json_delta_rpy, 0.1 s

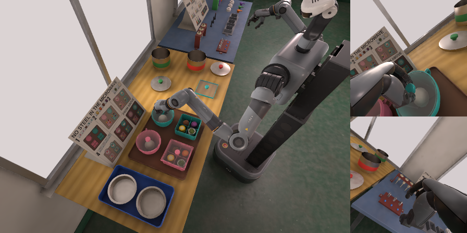R 468 -419 237, 24 8 -97, 91 34 25, 26, tips 17 17 123, 26 76 125, 6 43 74, -13 41 66. L 465 528 110, 4 -2 -100, -92 -39 -3, 18, tips 17 -30 123, 25 -66 125, 6 -62 124, -14 -43 56. Base. Camera -39 942 1026, 39 -40 -83, -73 -69 -1

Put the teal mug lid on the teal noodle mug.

{"left": {"position": {"x": 0.1, "y": -0.1, "z": -2.9}, "grip": 0.03}}
